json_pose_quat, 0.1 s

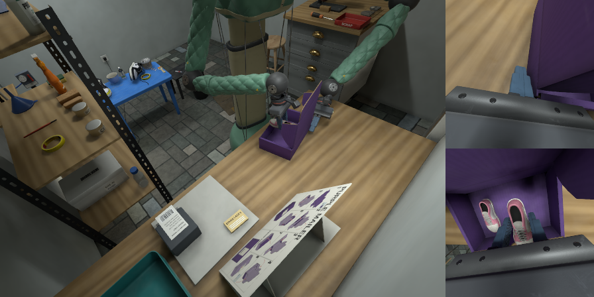R 626 -229 116, 18 10 -98, 50 -86 0, 34. L 659 -78 29, 38 -66 -64, -86 -51 0, 0. Base. Camera 1234 -705 860, -63 18 -76, 41 90 -13
{"right": {"position": [0.626, -0.229, 0.116], "rotation": [0.024, -0.960, -0.259, -0.099], "gripper": 0.034}, "left": {"position": [0.659, -0.078, 0.029], "rotation": [0.212, 0.787, -0.450, 0.366], "gripper": 0.000}, "base": [0.000, 0.000, 0.000]}

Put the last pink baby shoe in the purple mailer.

{"right": {"position": [0.620, -0.193, 0.095], "rotation": [0.026, -0.960, -0.259, -0.100], "gripper": 0.030}, "left": {"position": [0.658, -0.078, 0.030]}}
